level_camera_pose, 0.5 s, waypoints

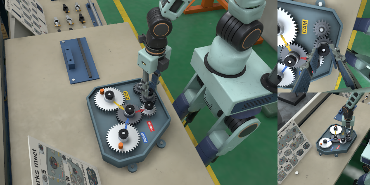R 90 727 653, 0 100 0, 71 -1 70, 32. Base. Camera 828, 5 75 65, 100 -7 0
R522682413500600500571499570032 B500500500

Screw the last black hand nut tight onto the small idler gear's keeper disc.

R522682413500600500571499570040
